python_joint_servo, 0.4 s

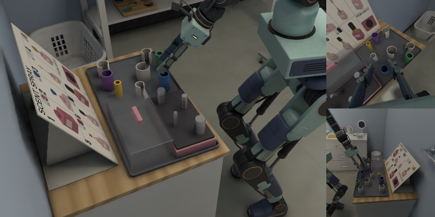R joints -26 12 -6 144 -112 20 -38, 456 66 124, 59 -13 -80, -22 -98 -1, 49. Torso joints 332. Camera 560 975 803, -7 -72 -69, -99 13 -3
arm.servo_j([-0.461, 0.202, -0.097, 2.515, -1.948, 0.344, -0.668])
arm.gripper.move(0.049)
torso.move(0.332)

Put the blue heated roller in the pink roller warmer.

arm.servo_j([-0.386, 0.314, -0.033, 2.528, -2.215, 0.414, -0.398])
